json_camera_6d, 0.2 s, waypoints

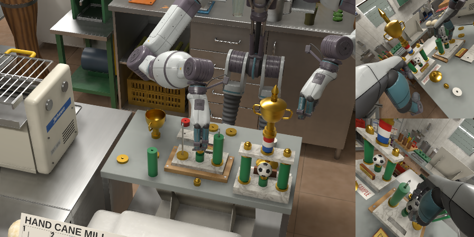R 82 79 1867, -2 81 59, -7 58 -81, 36, tips 21 30 153, 34 86 155, 9 86 154. L 456 -14 1852, -1 81 59, 57 -48 67, 29, tips 24 -24 133, 24 -92 135, 9 -54 93. Base. Camera 1273, 0 -81 -58
{"right": {"position": [0.082, 0.079, 1.867], "rotation": [0.997, 0.056, -0.049, -0.072, 0.583, -0.809], "gripper": 0.036, "thumb": [0.021, 0.030, 0.153], "index": [0.034, 0.086, 0.155], "middle": [0.009, 0.086, 0.154]}, "left": {"position": [0.456, -0.014, 1.852], "rotation": [-0.821, -0.339, 0.459, 0.571, -0.481, 0.666], "gripper": 0.029, "thumb": [0.024, -0.024, 0.133], "index": [0.024, -0.092, 0.135], "middle": [0.009, -0.054, 0.093]}, "base": [0.000, 0.000, 0.000]}

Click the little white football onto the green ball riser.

{"right": {"position": [0.082, 0.082, 1.869], "rotation": [0.997, 0.056, -0.049, -0.073, 0.582, -0.810], "gripper": 0.021, "thumb": [0.026, 0.071, 0.137], "index": [0.031, 0.064, 0.148], "middle": [0.008, 0.067, 0.147]}, "left": {"position": [0.456, -0.015, 1.852], "rotation": [-0.821, -0.340, 0.459, 0.571, -0.480, 0.666], "gripper": 0.030, "thumb": [0.024, -0.023, 0.134], "index": [0.024, -0.092, 0.135], "middle": [0.009, -0.055, 0.092]}, "base": [0.000, 0.000, 0.000]}
